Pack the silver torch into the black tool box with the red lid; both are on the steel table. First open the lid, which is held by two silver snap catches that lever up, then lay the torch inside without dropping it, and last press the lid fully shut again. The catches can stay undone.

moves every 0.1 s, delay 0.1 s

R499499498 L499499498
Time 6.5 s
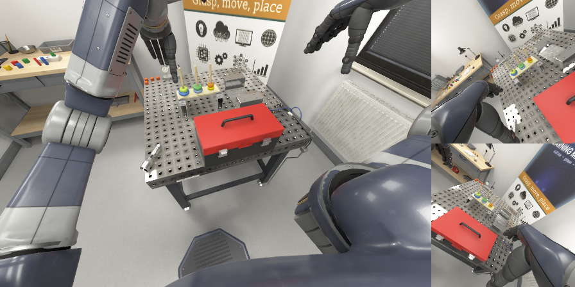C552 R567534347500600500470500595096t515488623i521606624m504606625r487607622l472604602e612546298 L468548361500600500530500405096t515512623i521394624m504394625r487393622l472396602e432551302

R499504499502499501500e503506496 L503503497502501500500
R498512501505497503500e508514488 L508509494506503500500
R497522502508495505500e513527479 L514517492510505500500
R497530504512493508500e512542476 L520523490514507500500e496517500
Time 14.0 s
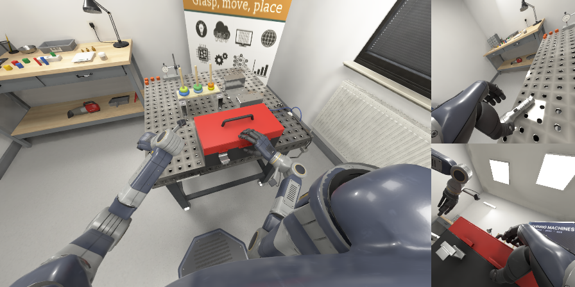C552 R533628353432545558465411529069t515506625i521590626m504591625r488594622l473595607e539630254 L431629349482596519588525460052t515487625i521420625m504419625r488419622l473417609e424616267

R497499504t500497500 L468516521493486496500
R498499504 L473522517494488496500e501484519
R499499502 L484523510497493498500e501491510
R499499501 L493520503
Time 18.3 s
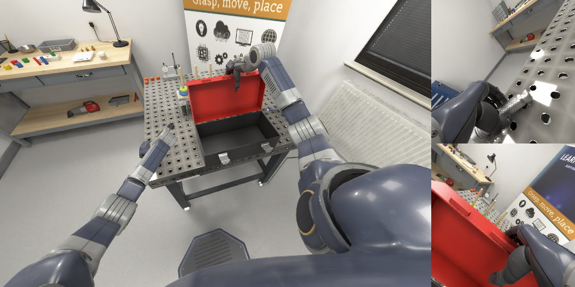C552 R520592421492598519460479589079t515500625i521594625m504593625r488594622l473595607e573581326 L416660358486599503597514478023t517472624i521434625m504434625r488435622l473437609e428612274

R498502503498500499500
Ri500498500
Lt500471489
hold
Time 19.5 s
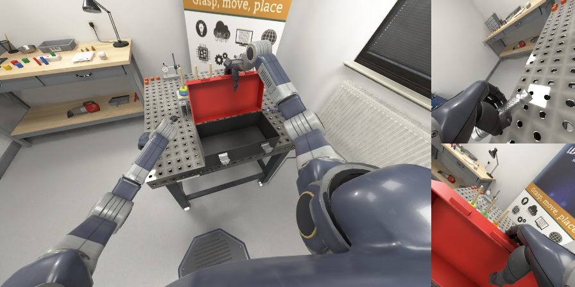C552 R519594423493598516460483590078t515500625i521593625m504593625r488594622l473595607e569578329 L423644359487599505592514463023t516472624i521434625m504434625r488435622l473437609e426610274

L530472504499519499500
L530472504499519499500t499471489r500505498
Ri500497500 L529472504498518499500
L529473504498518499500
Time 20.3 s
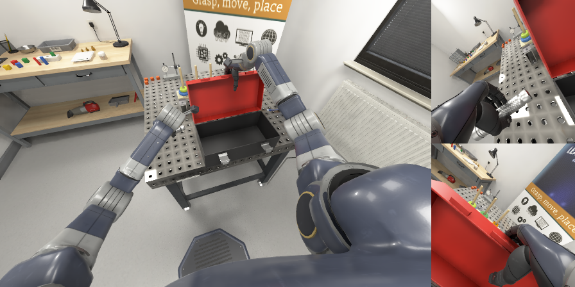C552 R519594423493598516460483590078t515500625i521593625m504593625r488594622l473595607e569578329 L450622364493600506558509419023t515472624i521434625m504434625r487435621l473437609e425605280

L540491506499518499500
L543495506499518499500
L546498506499518499500
L547499506500519499500e514490511
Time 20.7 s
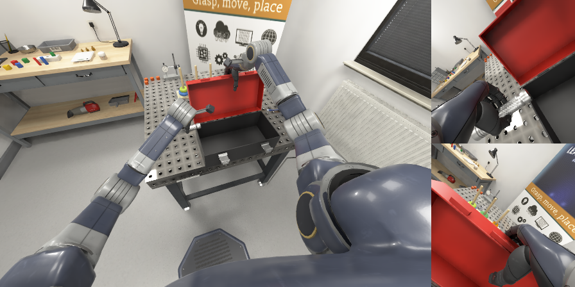C552 R519594423493598516460483590078t515500625i521593625m504593625r488594622l473595607e569578329 L469619368496600506534507406023t515472624i521434625m504434625r487435621l473437609e430601285

L546499507500519499500e514488512
L546499507499518499500
L546499507499518499500
L546500506500518499500
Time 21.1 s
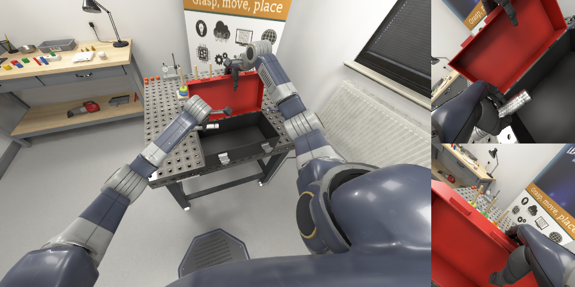C552 R519594423493598516460483590078t515500625i521593625m504593625r488594622l473595607e569578329 L490620372498600505506505400023t515472624i521434625m504434625r487435621l473437609e437597290

L544504506500518499500
L538516505499515499500
L528530504500511499500
L515541501500506499500
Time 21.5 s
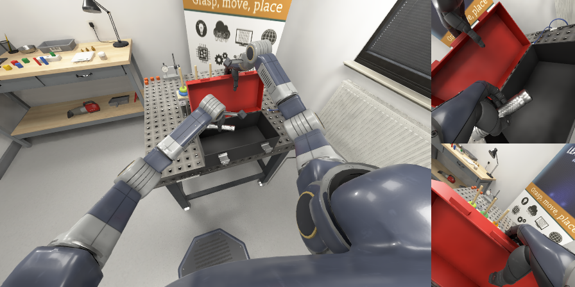C552 R519594423493598516460483590078t515500625i521593625m504593625r488594622l473595607e569578329 L508625375501600503482503402023t515472624i521434625m504434625r487435621l473437609e447593293

L504546499
L498548498501500500500e502512492
L498546498t499472490m501509497e503510493
L498538498e505507495
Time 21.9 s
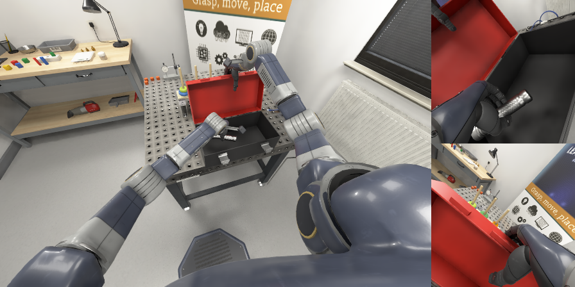C552 R519594423493598516460483590078t515500625i521593625m504593625r488594622l473595607e569578329 L510645376501600503478503402023t515472624i521434625m504434625r487435621l473437609e450598290

L499530498
L499519499
Ri500497501 L499511498500500500500
L499507498
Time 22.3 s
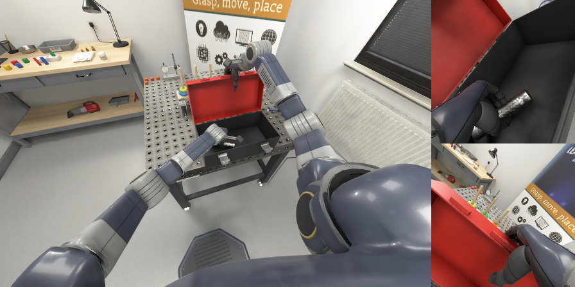C552 R519594423493598516460483590078t515500625i521593625m504593625r488594622l473595607e568578329 L510657376501600503478504402023t515473624i521435625m504434625r487435621l473437609e452600288

L499506498
L499503498
hold
hold
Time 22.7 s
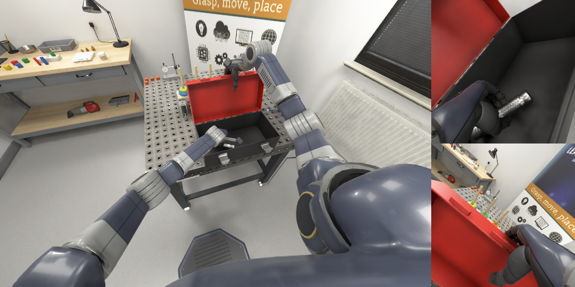C552 R519594423493598516460483590079t515500625i521594626m504593625r488594622l473595607e568578329 L510660376501600503478504402023t515473624i521435625m504434625r487435621l473437609e453601288

Lt500485496i500509498m500504499r500503499
Lt501500500i500500501m500501500r500501500
Lt500501500i500498500m500498500r500498500l500498500
Lt500502500i500497500m500497500r500497500l500497500
L499500498t499503499i500496499m500496499r500496500l500495500
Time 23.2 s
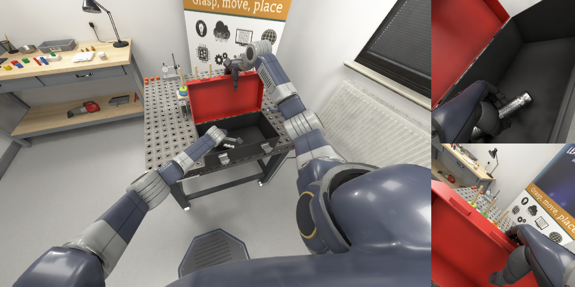C552 R519594423493598516460483590079t515500625i521594626m504593625r488594622l473595607e569578329 L510660376501600503478504402027t515475624i521433626m504433625r487433621l473436609e453601288

Ri500497500 Lt500507500i500493500m500493500r500493500l500489500
Lt500506500i500495500m500495500l500490500
Lt500503500
Ri500497500 Li500499500
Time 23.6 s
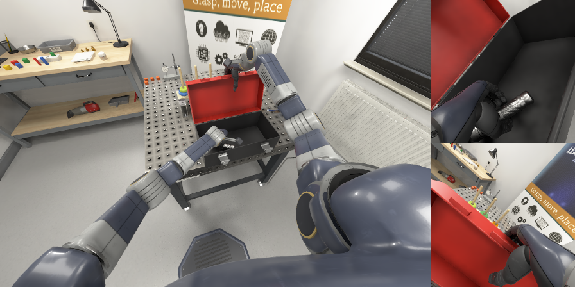C552 R519594423493598516460483590078t515500625i521593625m504593625r488594622l473595607e569578329 L510660376501600503478503402040t515481624i521427625m504426625r487427621l472425609e453601288

Lr500499500l500499500
L500493499t500502500i500497500m500497500r500497500l500497500
L500483499
L499472498m500498500
L498463498
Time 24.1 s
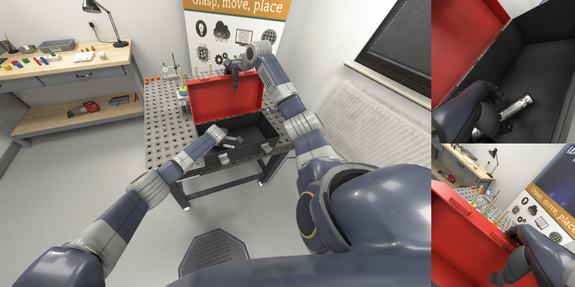C552 R519594423493598516460483590078t515500625i521592625m504593625r488594622l473595607e568578329 L510657376501600503478504402043t515482624i521424625m504424625r487424621l472422609e452600288

Ri499498501 L499455498
L500449498
L497447497e494483511
L491448496500499500500e490484510
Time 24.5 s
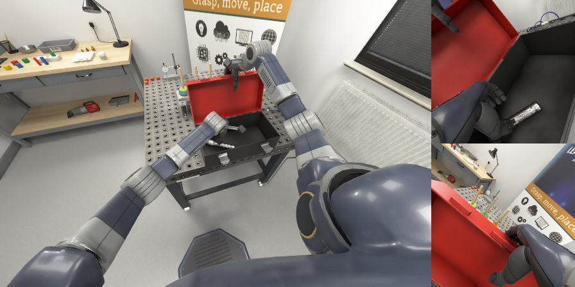C552 R519594423493598516460483590079t515500625i521594626m504593625r488594622l473595607e569578329 L510638376501600504478504402044t515483624i521424625m504424625r487423621l472421609e449597291

Ri500497500 L479457492501498500500
L464471487502497500500
L453484483502495500500
L449492482502494500500
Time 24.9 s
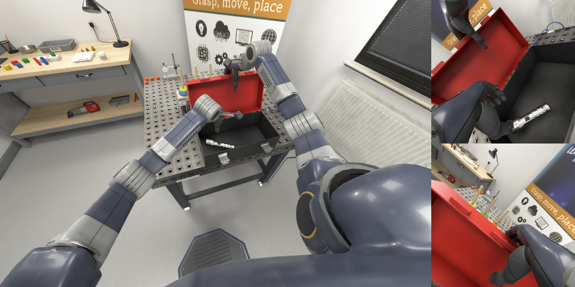C552 R519594423493598516460483590078t515500625i521593625m504593625r488594622l473595607e568578329 L501620373501600506481506402044t515483624i521424625m504424625r487423621l472421609e441595292

L449495481502495500500e467517480
L449497481502495500500e468515478
Ri501498500 L449497481501495500500
L448497481501495500500
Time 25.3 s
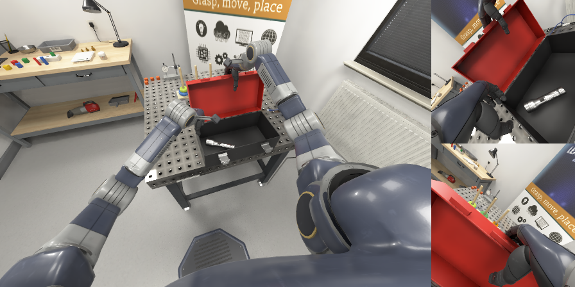C552 R519594423493598516460483590078t515500625i521593625m504593625r488594622l473595607e569578329 L480617365501600510489510401044t515483624i521424625m504424625r487423621l472421609e427603283

L449496482502495500500
L450496482502495500500
Ri500498501 L457497484502495500500
L468498488501496500500e488506484
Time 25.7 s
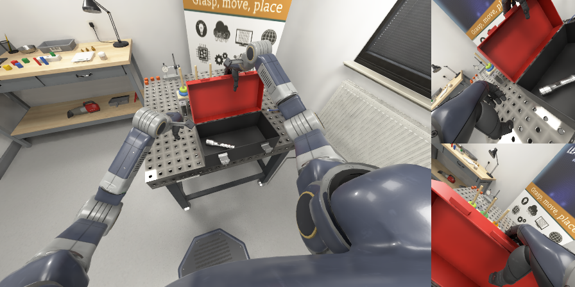C552 R519594424493598516460483590078t515500625i521593625m504593625r488594622l473595607e569578329 L458615358500599513497513401044t515483624i521424625m504424625r487423621l472421609e418610271

L481499493
L492499497
L499499498500500500500
hold
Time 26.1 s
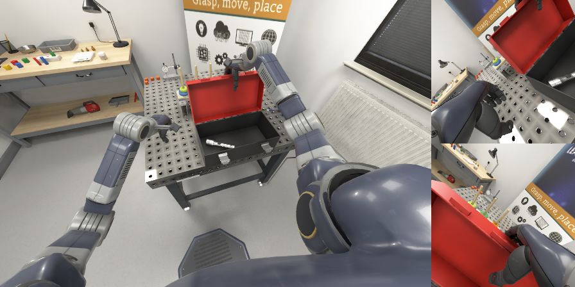C552 R519594424493598516460483590079t515500625i521594626m504593625r488594622l473595607e569578329 L449615355500599514500514401044t515483624i521424625m504424625r487423621l472421609e415612266

Ri500497500
R501498494502500500500
R503496488504500501500
R506494481507499503500e519516487 L500499499
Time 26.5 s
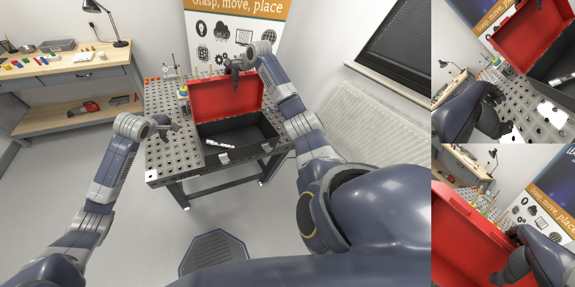C552 R519593423493598517461482590078t515500625i521593625m504593625r488594622l473595607e569578328 L449615355500599514500514401044t515483624i521424625m504424625r487423621l472421609e415612266

R508492474509498504500
R509493468510496505500
R508495464511492506500
R508497463511489506500i500497501
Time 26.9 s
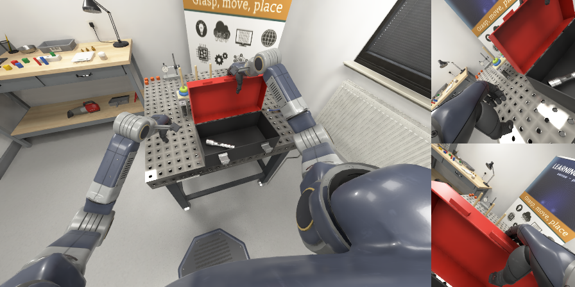C552 R522591414487595529460468586079t515500625i521594625m504593625r488594622l473595607e579588320 L449615355500599514500514401044t515483624i521424625m504424625r487423621l472421609e415612266

R507499465511489506500i500497501
R507500467511489507500e511529465
R507501468511489508500
R508503466510489508500i500501500
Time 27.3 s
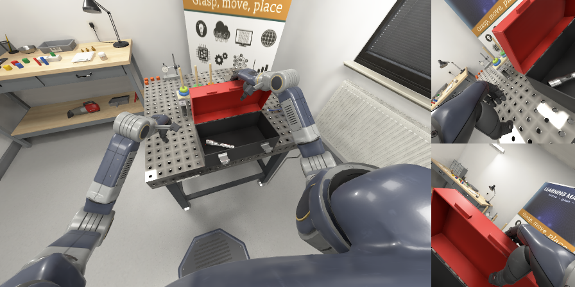C552 R525590401474588540452452574077t515500625i521591626m504593625r488594622l473595607e585603305 L449615355500599514500514401044t515483624i521424625m504424625r487423621l472421609e415612266

R508506462509488507500
R508510459507488507500i500502499
R508515456506488506500
R508522456506490506500
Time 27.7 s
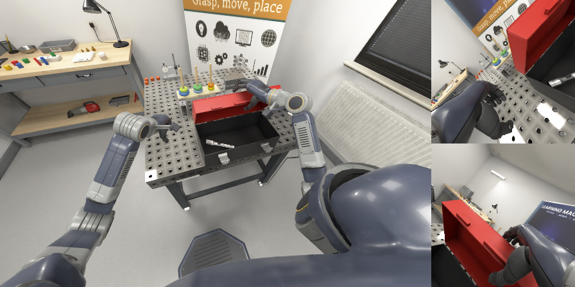C552 R528592384455576547447435555078t515500625i521592626m504593625r488594622l473595607e584616288 L449615355500599514500514401044t515483624i521424625m504424625r487423621l472421609e415612266

R508529459506494507500i500501500
R508535464507497509500t500501500
R508539468508498510500
R506538474507499509500t500502500
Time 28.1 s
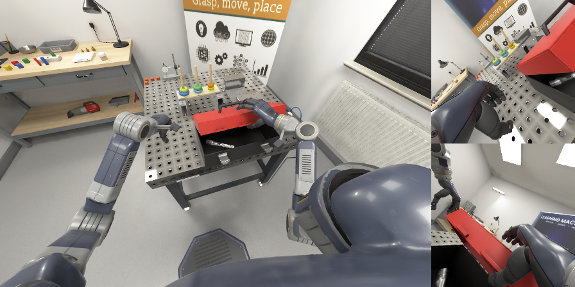C552 R532604367443565550451424542080t515499624i521593625m504593625r488594622l473595607e567628267 L449615355500599514500514401044t515483624i521424625m504424625r487423621l472421609e414611266

R504534481507499508500
R504529487505499507500t500504500
R503523491503499505500t500504500
R502517494502499503500
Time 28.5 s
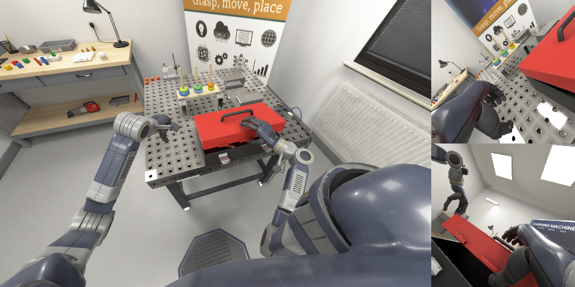C552 R534618359435551556461414533080t515498624i521593625m504593625r488594622l473595607e548631257 L449615355500599514500514401044t515483624i521424625m504424625r487423621l472421609e415611266

R501512496t500504501
R501508498500500500500
R500505498500500500500t500504501
R500504498500500501500
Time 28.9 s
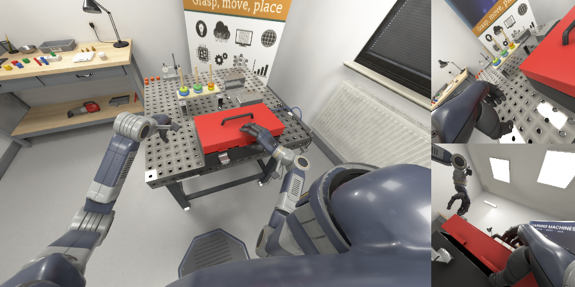C552 R535624358433547557464412531079t515499624i521593625m504593625r488594622l473595607e546631256 L449615355500599514500514401044t515483624i521424625m504424625r487423621l472421609e415611266

R500503499t500505500
R500502499
R500502499
R500502498501500500500
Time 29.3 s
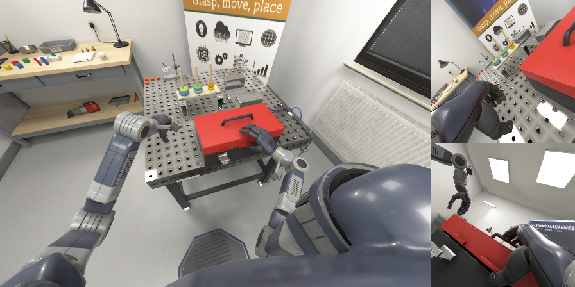C552 R535625358433547557465412530078t515501624i521593625m504593625r488594622l473595607e545631256 L449615355500599514500514401044t515483624i521424625m504424625r487423621l472421609e415612266

R500502498
R500502499t500503501
R500502499500500501500
R500503499500500500500t500502501
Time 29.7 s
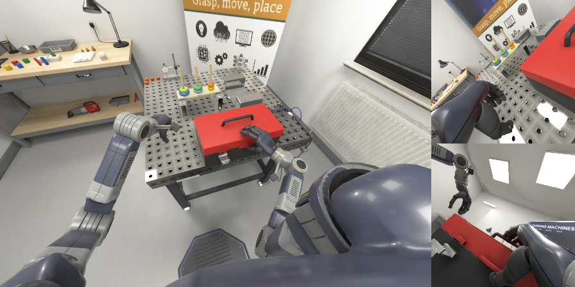C552 R535627358433546558465411530077t515501624i521593625m504593625r488594622l473595607e545631256 L449615355500599514500514401044t515483624i521424625m504424625r487423621l472421609e415611266

R499506498499500498500
R499508498497500497500
R499509498497500497500t499499500
R500507497498500497500t500498499
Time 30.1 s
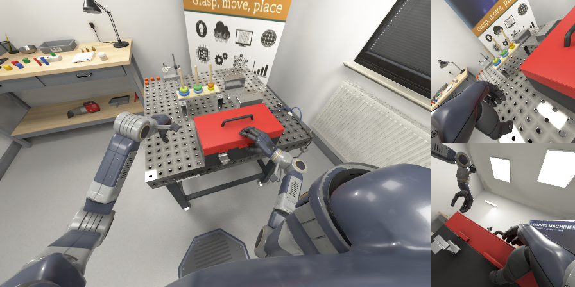C552 R535629357434548557463412531075t515503625i521593625m504593625r488594622l473595607e545631256 L449615355500599514500514401044t515483624i521424625m504424625r487423621l472421609e415612267

Rt500497499m500499500
R499502499
Ri501495501m500495500
R499502499
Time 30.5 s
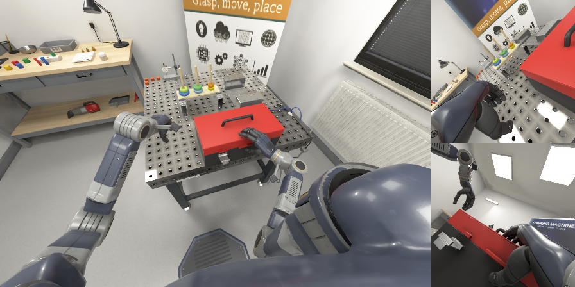C552 R535631357435550557462414533081t515500624i521597625m504597625r487595622l473595607e544631256 L449615355500599514500514401044t515483624i521424625m504424625r487423621l472421609e415612267

R500498495t500491500i501504501m501504501r500508500l499507497
R503491487m501506501r500509500
R507478478499500499500i500505500m501506500
R511466472498500498500r500502500
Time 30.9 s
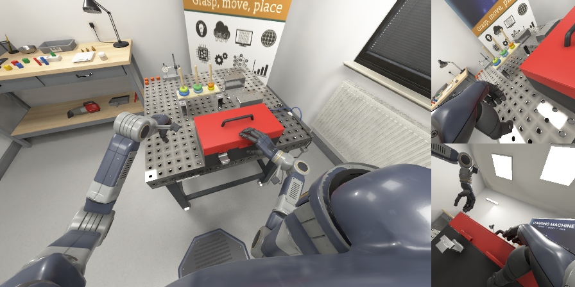C552 R536628353435551556461414533094t515492624i522600626m504601626r487602622l472600605e542630255 L449615355500599514500514401044t515483624i521424625m504424625r487423621l472421609e415611266

R514459471497499497500
R517454477496499495500r500499500
R515458483495499495500
R511469488496500496500
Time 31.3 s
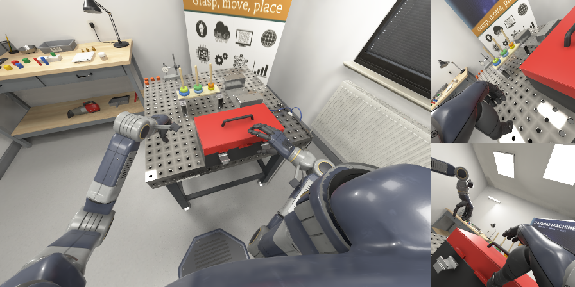C552 R543610343438558553456418537096t515491624i521602625m504603625r487603622l472601604e540630256 L449615355500599514500514401044t515483624i521424625m504424625r487423621l472421609e415612267

R507482493498500498500
R503492497
hold
hold
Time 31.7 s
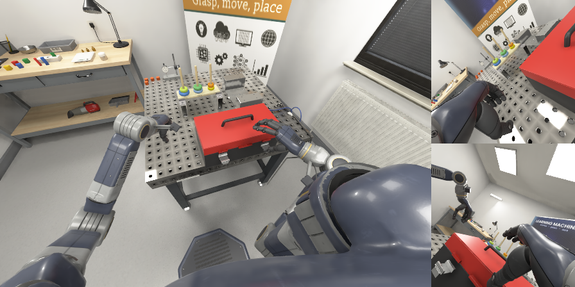C552 R545604341440561551453421540096t515491624i521602625m504603625r487603622l472601604e546631258 L449615355500599514500514401044t515483624i521424625m504424625r487423621l472421609e415611267

hold
hold
hold
hold
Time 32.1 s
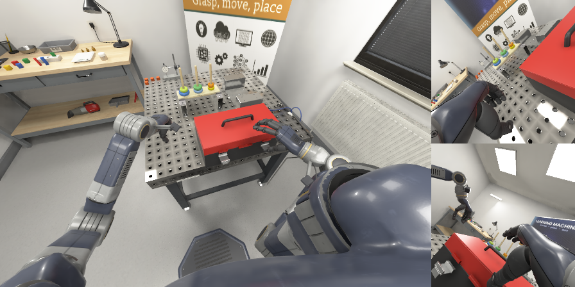C552 R545604341440561551454421540096t515491624i521602625m504603625r487603622l472601604e546631258 L449615355500599514500514401044t515483624i521424625m504424625r487423621l472421609e415612267

hold
hold
hold
hold
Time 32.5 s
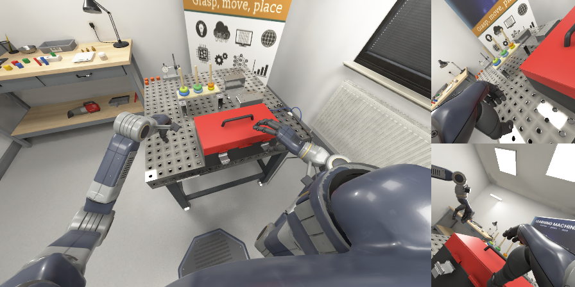C552 R545604341440561551454421540096t515491624i521602625m504603625r487603622l472601604e546631258 L449615355500599514500514401044t515483624i521424625m504424625r487423621l472421609e415612267

done
